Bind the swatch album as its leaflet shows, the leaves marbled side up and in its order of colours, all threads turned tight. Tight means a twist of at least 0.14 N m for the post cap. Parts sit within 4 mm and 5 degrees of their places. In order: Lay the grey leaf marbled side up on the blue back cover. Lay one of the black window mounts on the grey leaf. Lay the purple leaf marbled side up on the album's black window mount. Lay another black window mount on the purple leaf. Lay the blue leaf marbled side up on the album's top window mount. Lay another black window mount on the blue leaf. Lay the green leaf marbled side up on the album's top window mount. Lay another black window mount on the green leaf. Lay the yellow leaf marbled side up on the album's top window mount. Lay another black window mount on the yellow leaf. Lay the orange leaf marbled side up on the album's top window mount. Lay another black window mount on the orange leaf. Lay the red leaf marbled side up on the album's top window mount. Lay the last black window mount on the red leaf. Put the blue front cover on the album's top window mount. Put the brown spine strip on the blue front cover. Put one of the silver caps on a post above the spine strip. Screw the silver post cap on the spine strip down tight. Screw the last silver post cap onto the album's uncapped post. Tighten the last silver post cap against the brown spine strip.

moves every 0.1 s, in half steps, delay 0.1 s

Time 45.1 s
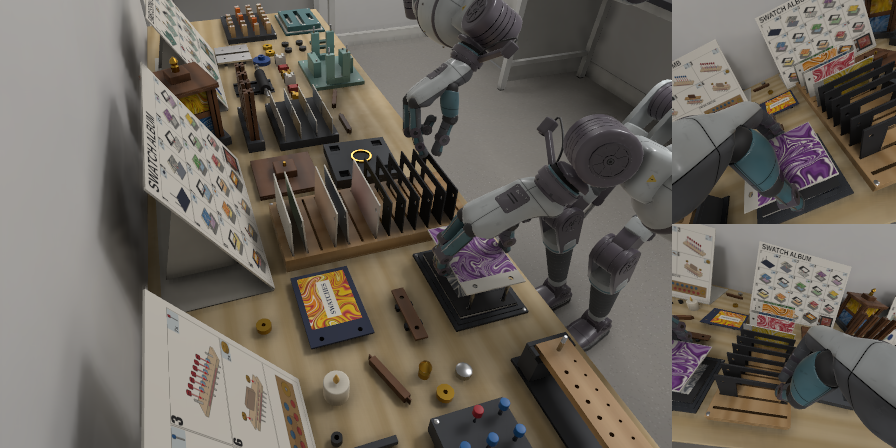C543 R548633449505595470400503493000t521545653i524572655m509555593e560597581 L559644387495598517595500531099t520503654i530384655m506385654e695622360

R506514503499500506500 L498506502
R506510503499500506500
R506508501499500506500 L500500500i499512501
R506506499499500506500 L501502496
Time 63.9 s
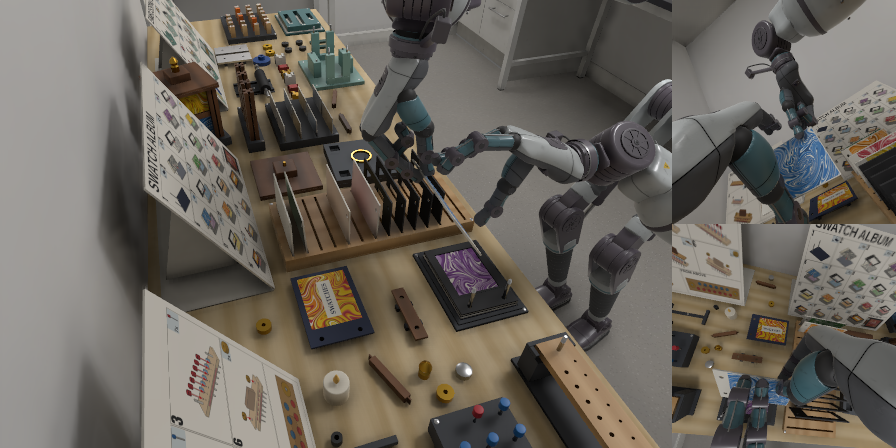C543 R533608397553583483416554499000t522550653i526567655m509556579e562574514 L549612389421556474554583516119t521523646i529362650m506361649e709645375

L500500502
L490506498t500497502i500511504m500504502
L473518491502502498500t500494504i500515504m500507504
L469522490t500491506i500514503m500510505
L479516492t500490505i501508500m500511503
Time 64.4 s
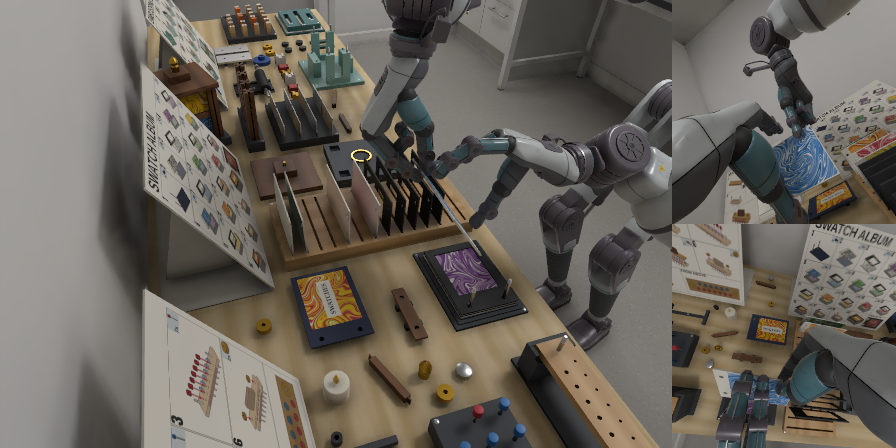C543 R534607397553583483416554499000t522550653i526567655m509556579e562574514 L546615388422557476555582516119t521519649i529378656m506366652e706646376

L491508496t500490503i501505498m500511501
Lt500491502i500495499m500511500
Lt500492501m500505500
L500500500t500495500m500505500
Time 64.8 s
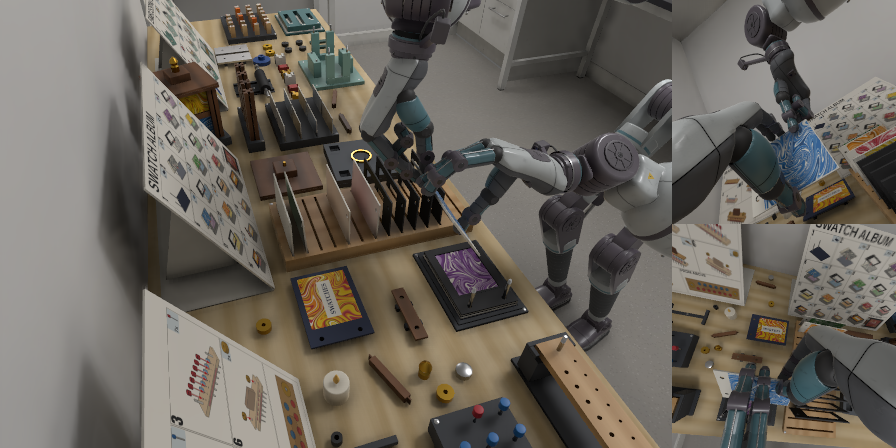C543 R533608397553583483416554499000t522550653i526567655m509556579e562574514 L544616387421557476555582516106t521506653i530379655m506380654e706647377

Lt500501500i500501500m500501500
Lt500495501i500506501m500503500
Lt500486502i500510501m500505500
Lt500480502i500512502m500507500
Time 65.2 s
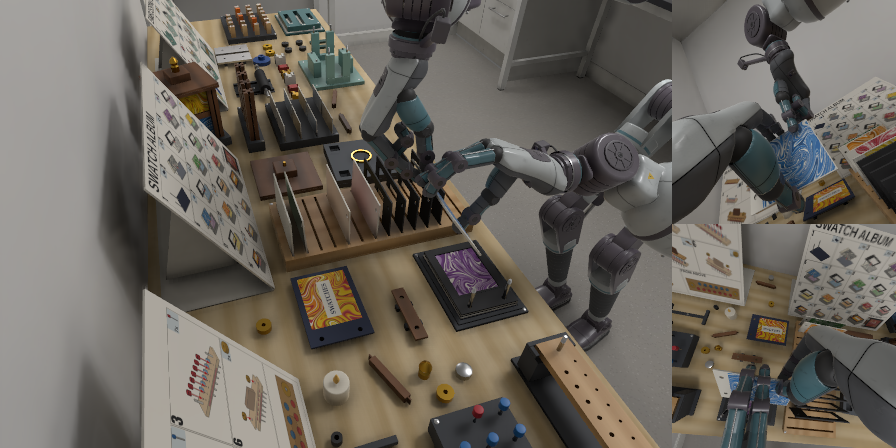C543 R533608397553583483416554499000t522550653i526567655m509556579e562574514 L544616387421557476555582516101t521503654i530382655m506381654e706647377

Lm500507500
Lt501482501i500510501m500509500
hold
Rt502509497i501491497
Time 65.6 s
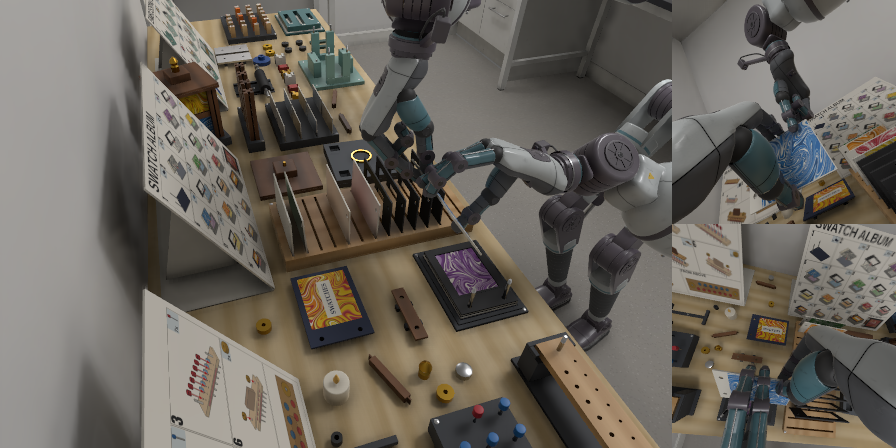C543 R533607397553583483416554499000t522549653i525568655m509556579e562574514 L544616387421557476555582516099t521502653i530383655m506382654e706647377

Rt501500500i500499500 Lm500508500
Rt500499500i500501500
hold
Rt500500499i500501500
Rt500499500
Ri500501500
Ri500501499
hold
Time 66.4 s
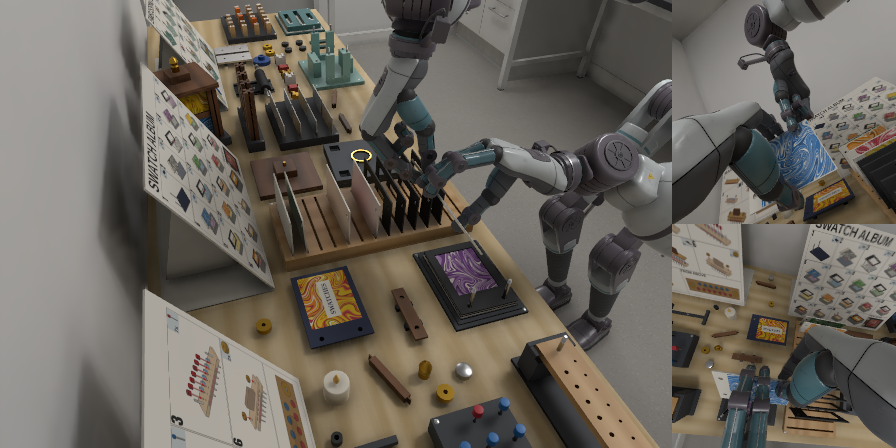C543 R533608397553583483416554499000t522547653i525570655m509556579e562574514 L544616387421557476555582516099t521502653i530383655m506382654e706647377

hold
R495492507 L506510499500500498500
R484474519499498504500 L519524496501500494500
R488478542496498511500 L524530494505500487500
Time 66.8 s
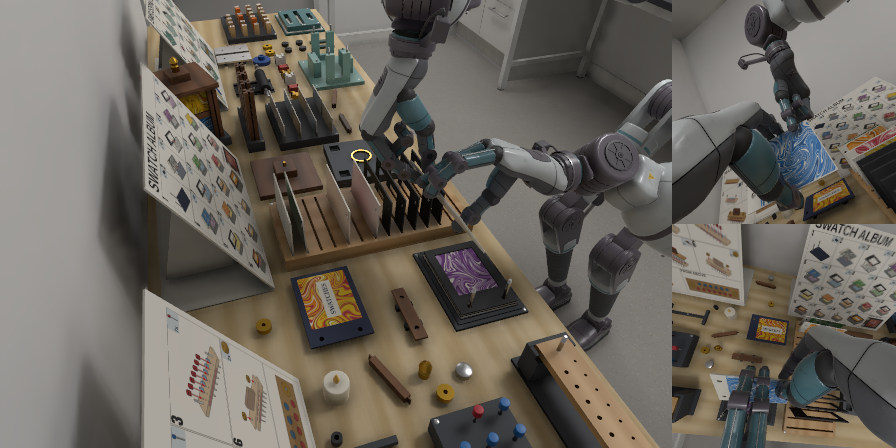C543 R532606398553583483416554499000t522547653i525571654m509556579e561573516 L545618387422558476556582516098t521502654i530382655m506383654e708646376

R507506571494500521500t500499500m500499503 L519522496509502475500e509448453
R523534592493500525500t500498500i499500501m500498508 L514516501512502468500i499512502m500502500e493432442
R525538599493498527500m500498509 L512516500513500466500e486434448
R528540597493496527500m500500509 L512516500513502466500t501486501i499511501m500501500e481442460
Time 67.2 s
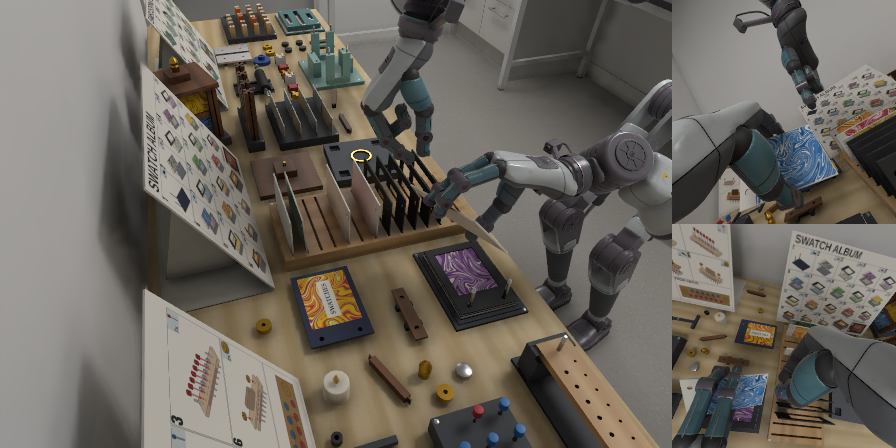C543 R534609414538590479408538497000t522546653i525571655m509554584e555580541 L549624387434573481569569521095t521500654i530381655m506387654e708635366

R528538595493498527500t500499500m500500506 L513514496513502466500e478446467
R528540595493498527500 L513516496513502464500e475452473
R528538595493498527500m500500502 L513516498513500466500e471458480
R524542586493498523500 L512516500513500466500t501489501i500509501m501500500
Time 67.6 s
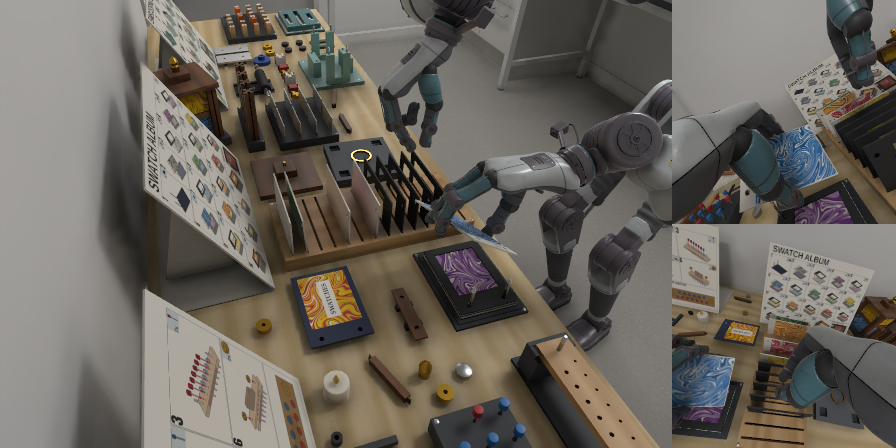C543 R538617434517595474402516493000t522545653i524571655m509554592e556587567 L553628387454588490584547526095t521500654i529382655m506387654e703625360

R519550567497498518500 L511516498511502465500t501490501i500507501
R512550541498498512500e514520554 L511518496511502465500t501491501
R505538515 L509520496513500466500t501492501
R500522502 L509522498512500468500m499500500
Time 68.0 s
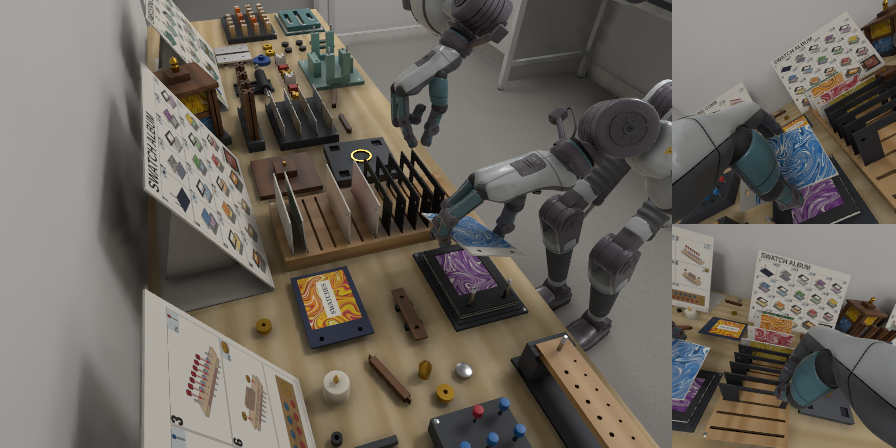C543 R542627447505595471400503492000t521545653i524571655m509554593e558592580 L557633387478598498593522529095t521500654i530382655m506386654e696619359

R498512500 L508526500512502472500
L506526499508500479500t501490501i500508501
L502526498t501488501i499509501m500501500
R502500500 L500520498t501487502i499510502
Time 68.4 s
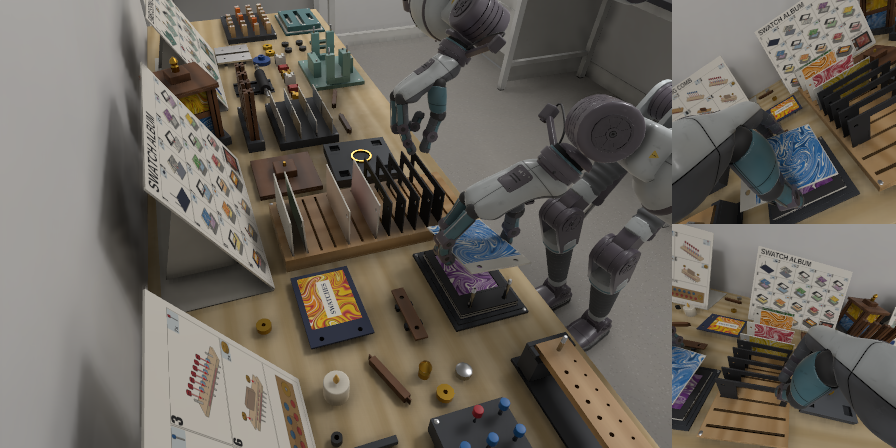C543 R541629447506595471400503492000t521545653i524571655m509554593e559592580 L559638387496600506596502529097t521501654i530381655m506386654e692618359

L500510500t501485501i499514501m500504500
L500504500
Lt501482501i500515501m500505500
Lm500503500
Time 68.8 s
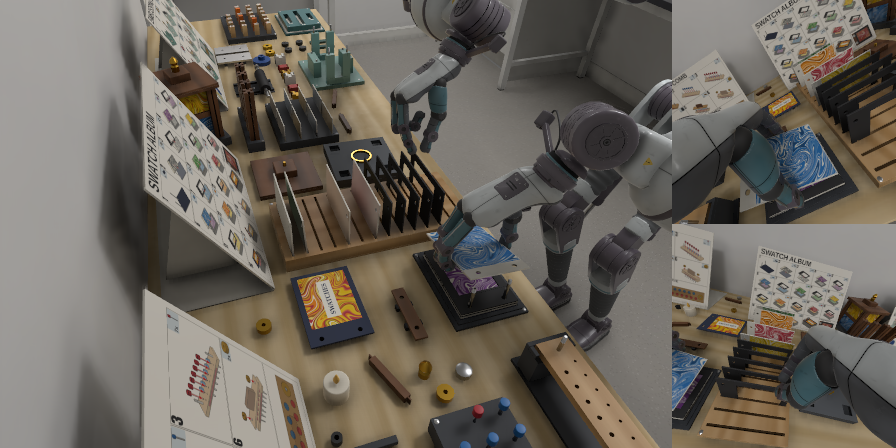C543 R542629447506595471400504492000t521545653i524571655m509554593e559593580 L559641387496600505596502529095t521501654i529382654m505388654e692619360

Lt501484501i500511501m500501500
Lt501487501i500509501m501500500
R500508500 L500502500506500499500t501489501i500508501m500499500
R500520500 L500506498520500502500t501492501i499508501m500499500
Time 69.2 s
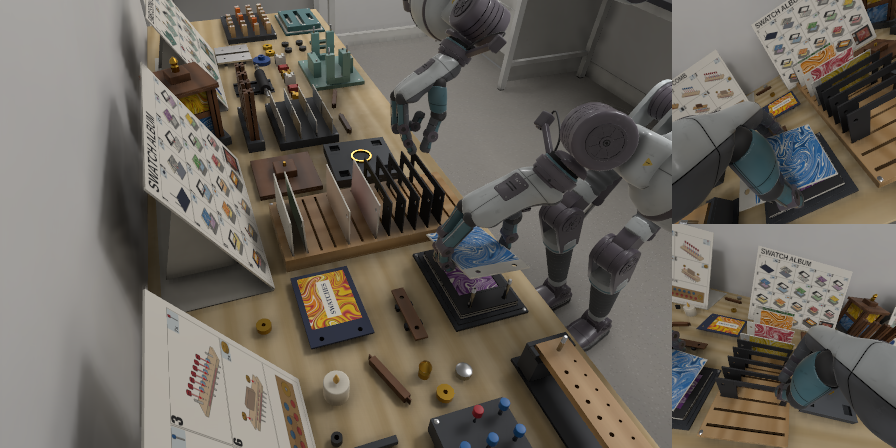C543 R541629447506595471400504492000t521545653i524571655m509554593e559593580 L559641387496600506596502529095t521500654i530381654m506388654e692619360

R500526500500500502500 L501510494530500504500t501493501i499507501
R502522500 L504512493532500504500
R506516501499500504500 L503512494526500503500i500509502
R506512501499500506500 L500510498t500490501i500510502
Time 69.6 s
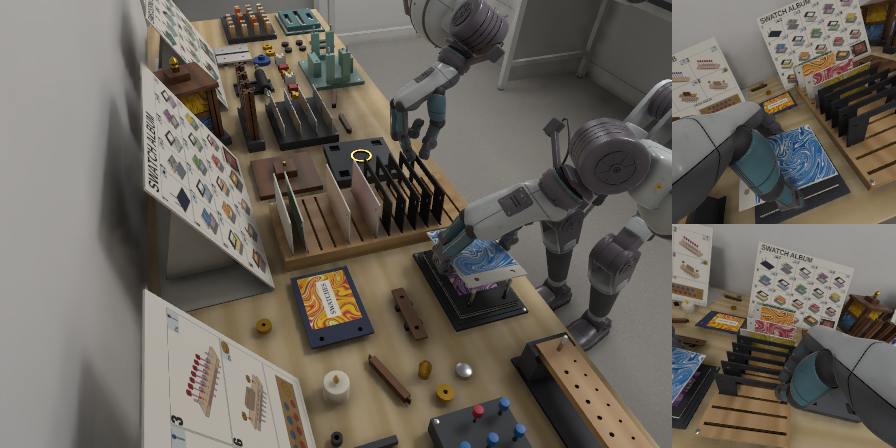C543 R542634447505595471400502492000t521545653i524571655m509554593e560596581 L559643387494596526596498529096t521501654i530381654m506387654e697622360

R506510501499500506500 L498508502m500501500
R506506503497500506500 Lt501486501i499512501m500502500
R506504503497500504500 Lt501485501i499513501
R502502500500500502500 L501500496
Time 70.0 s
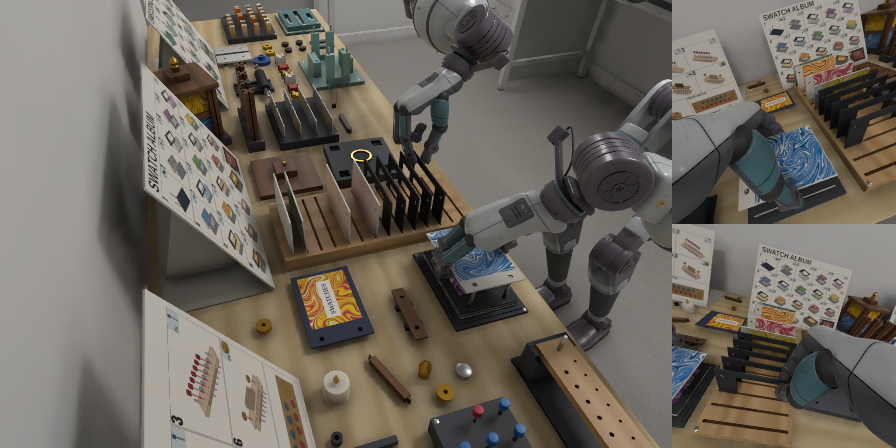C543 R543636448501595469400498492000t521545653i524571655m509554593e560597582 L559644387494596529596498529096t521501654i530381655m506388655e697623360

L503502496t501486501i500511501
Lt501488501i500509501
L502502502t501490501m501500500
L501500504t501491501i499508501m500499500
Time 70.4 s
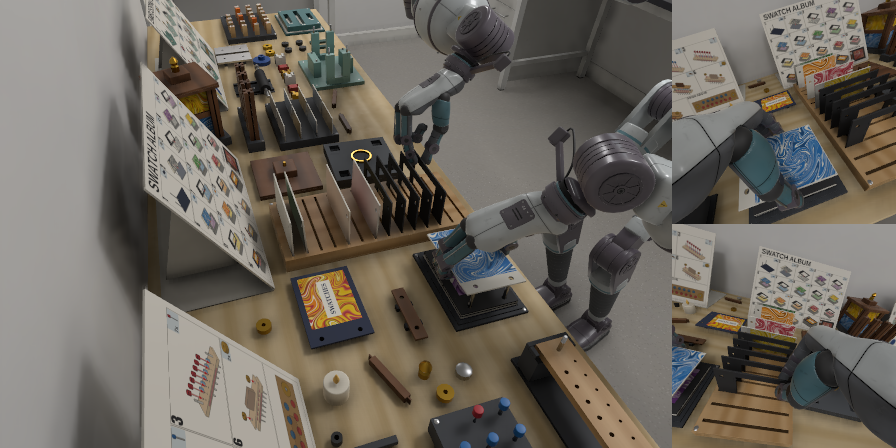C543 R543636447500595469400498492000t521545653i524571655m509554593e560597582 L559645387494596529596498529095t521500654i530381654m506388655e697623360

L500504502t501492501
L498508500t501493501i499507501
L498510498i500508502e503498496
Re498494500 Lt501492501i500509502m500501500
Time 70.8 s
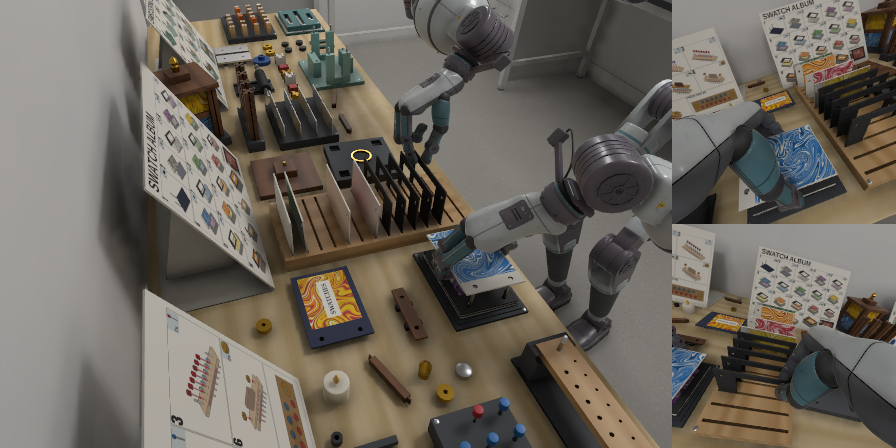C543 R543636447500595469400498492000t521545653i524571655m509554593e560597582 L559646387494596529596497529097t521501654i529381655m506387655e697623360

Lt501490501i500510501m500502500
Lt501486501i500513501m500503500
Lt501485501m500503500
Lt501486501i499511501m500502500
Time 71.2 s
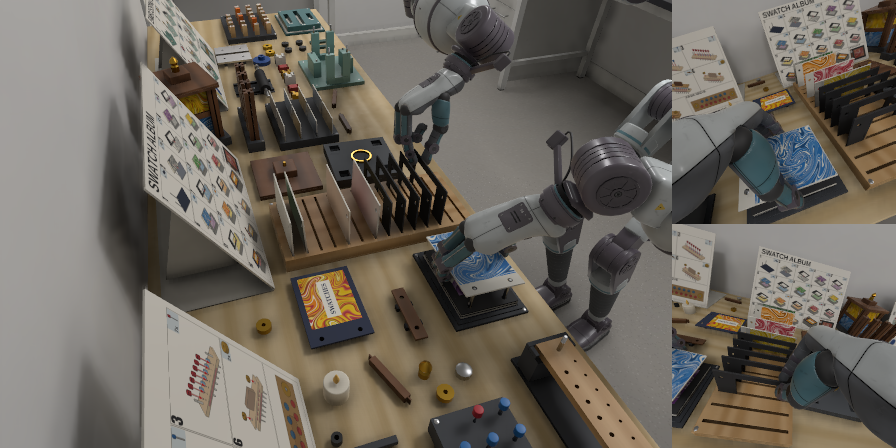C543 R543636447500595469400498492000t521545653i524571655m509554593e560596582 L559646387494596529596498529095t521501653i530382655m506389655e698623360

Lt501488501i499509501m500501500
Lt501491501i499508501m500499500
L500498500502500500500t501494501i500507501m500498500
L502490498514500503500t501495501i500506501
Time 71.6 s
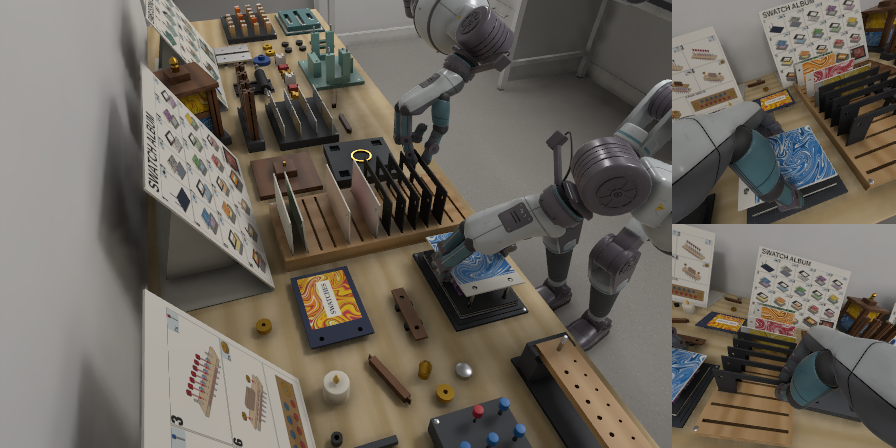C543 R543636447500595469400498492000t521545653i524571655m509554593e560596582 L559646387494596529596498529096t521501653i529381654m506388655e698623360

L503484496524500503500
L501492494518500501500t501492501i500508501m500501500
L498502498t501488501i500510501m500502500
R500500500 L498504502t501486501i499511501
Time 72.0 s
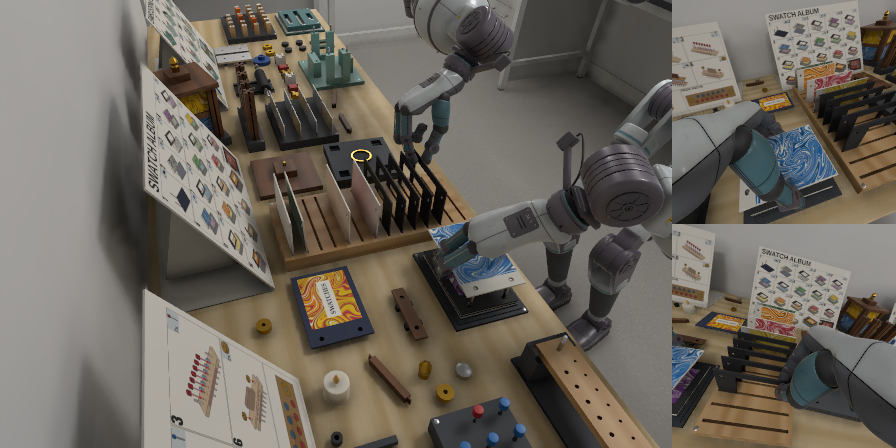C543 R543636447500595469400498492000t521545653i524571655m509554593e560596582 L559644386492591540596496529097t521502654i530382655m506388655e699623360

L496502501m500502500
Lt501489501i499509501
L501502496t500491501i500508501m500501500
Lt500493501i500507501m500499500
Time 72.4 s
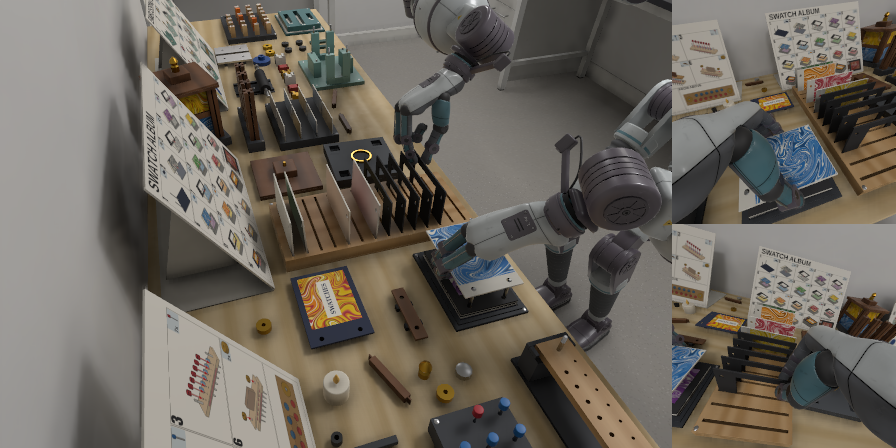C543 R543636447500595469400498492000t521545653i524571655m509554593e560596582 L559644386492591540596496529095t522501653i529381654m506389655e699624360

L503500496t500494501i500506501
L504500499t500495501
L506500501t500494501i500507501
Lt500491501i500508501m500501500
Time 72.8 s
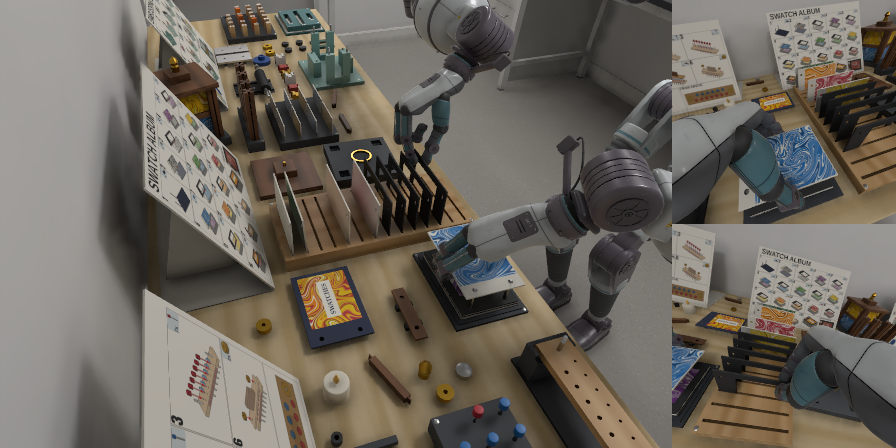C543 R543636447500595469400498492000t521545653i524571655m509554593e560596582 L559645386492591540596496529097t521502654i530382654m506388655e700624360

L504500503t501488501i500510502
L501502504m500502500
L499502506i499510501
L497500506i499511501
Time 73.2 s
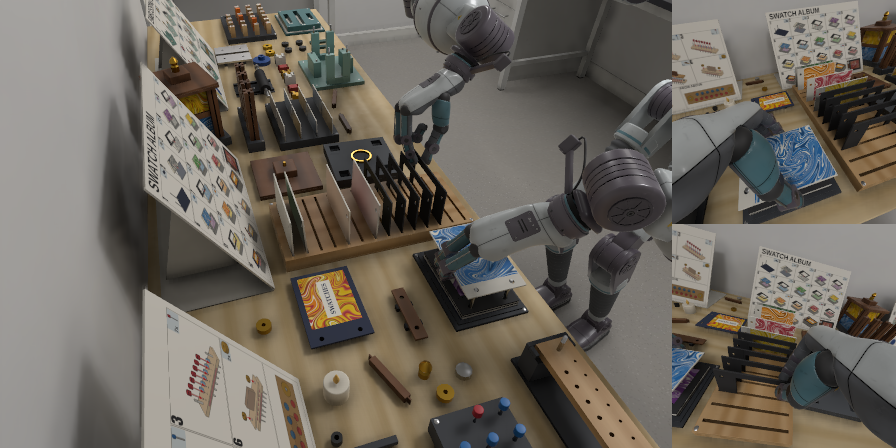C543 R543636447500595469400498492000t521545653i524571655m509554593e560596582 L560645387492591540596496529095t521501654i530381655m506389655e700624360

L495500503
L496500501i500509501
L496502499t501490501i500508501m500499500
L498504498t501491501
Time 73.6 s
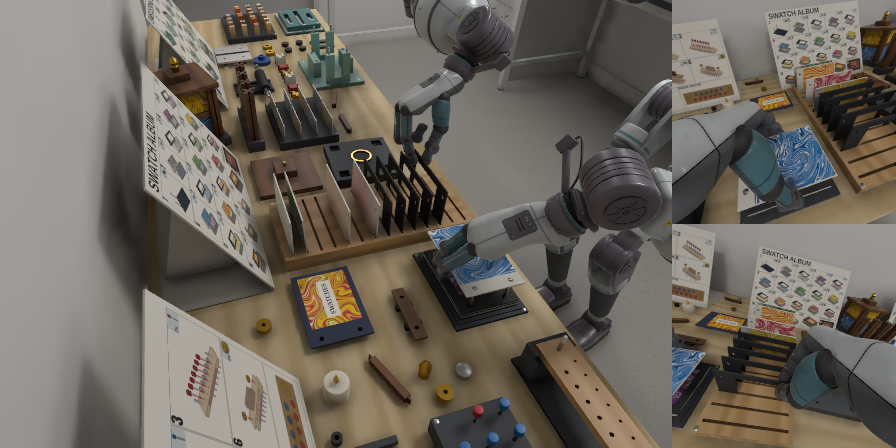C543 R543636447500595469400498492000t521545653i524571655m509554593e560596582 L559645387492591540596496529095t521501653i529382655m506389655e699624361

L501504496t501492501i500507501
L503504496t501493501
hold
Li500508501
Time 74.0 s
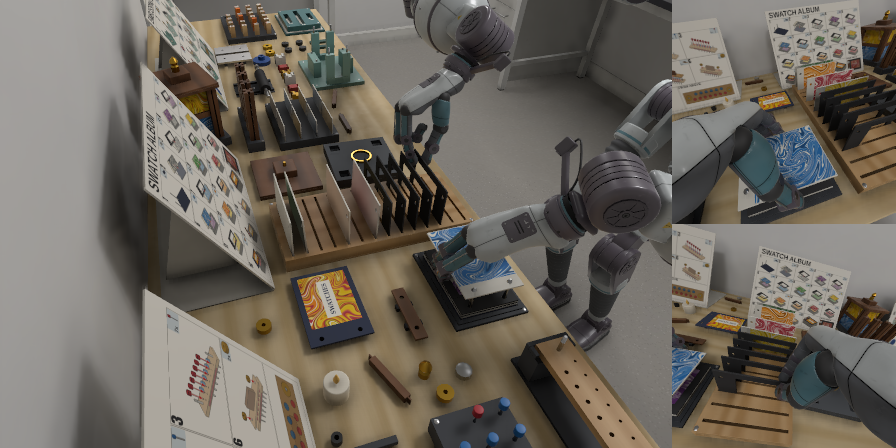C543 R543636447500595469400498492000t521545653i524571655m509554593e560596582 L559646387492591540596496529096t521501653i530382655m506388655e699624361

Lt501492501
Rt500502500i500498500 Lt501491501
Rt500505500i501494500 L500510500502500500500
L500522498
